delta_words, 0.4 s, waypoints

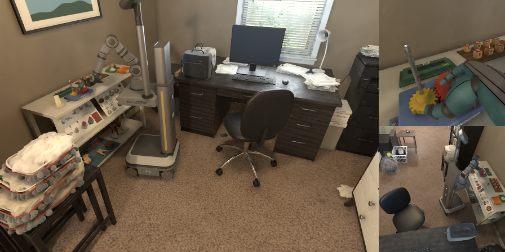R -909 780 1696, -71 63 -30, -39 0 92, 29, tips 13 11 105, 12 68 105, 5 37 62. Base. Camera 1644, 0 56 83, 100 0 0

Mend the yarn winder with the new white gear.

R left 27 down 11 near 12 tipaway 0 close 1t500500500i500500500m500500500 B500500500
